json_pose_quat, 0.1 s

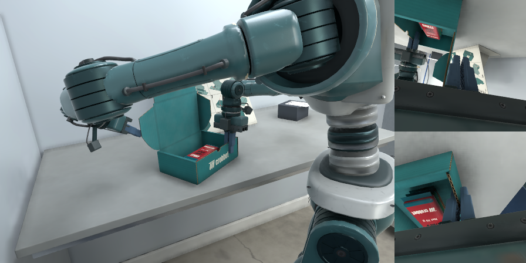R 353 -116 50, 1 14 -99, -100 9 0, 4. L 556 111 158, -9 -80 -60, 100 -9 -3, 3. Base. Camera -53 646 421, 54 -77 -33, -83 -56 -7
{"right": {"position": [0.353, -0.116, 0.050], "rotation": [0.051, -0.673, 0.737, 0.045], "gripper": 0.004}, "left": {"position": [0.556, 0.111, 0.158], "rotation": [0.294, 0.656, 0.606, -0.341], "gripper": 0.003}, "base": [0.000, 0.000, 0.000]}

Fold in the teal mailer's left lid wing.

{"right": {"position": [0.354, -0.117, 0.049], "rotation": [0.052, -0.672, 0.737, 0.044], "gripper": 0.000}, "left": {"position": [0.542, 0.108, 0.158], "rotation": [0.293, 0.656, 0.606, -0.341], "gripper": 0.014}}
